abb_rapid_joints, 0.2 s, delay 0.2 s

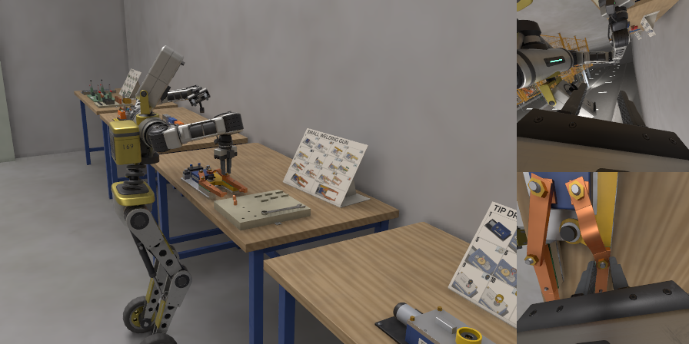R joints 104 22 -111 107 -82 72 -33, 390 -50 938, 0 0 -100, 91 40 0, 25. L joints 125 77 -114 100 4 80 74, 354 216 1244, -20 -98 -6, 88 -21 43, 56. Torso joints 418. Base. Camera -375 -2223 1664, 38 88 -30, 92 -39 0
T_ROB_R: MoveAbsJ [104.0,22.2,-110.7,106.7,-81.6,71.9,-33.0], vmax, fine, tool0;
T_ROB_R: g_MoveTo 25.0;
T_ROB_L: MoveAbsJ [124.6,77.0,-114.1,100.1,3.8,80.1,73.7], vmax, fine, tool0;
T_ROB_L: g_MoveTo 55.9;
Set_torso [418.4];
Set_base [0.0,0.0,0.0];

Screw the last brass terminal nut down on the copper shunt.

T_ROB_R: MoveAbsJ [102.6,22.9,-108.8,106.8,-82.7,73.5,-81.4], vmax, fine, tool0;
T_ROB_L: MoveAbsJ [124.7,77.0,-114.0,100.0,3.8,80.1,73.9], vmax, fine, tool0;
Set_torso [416.9];
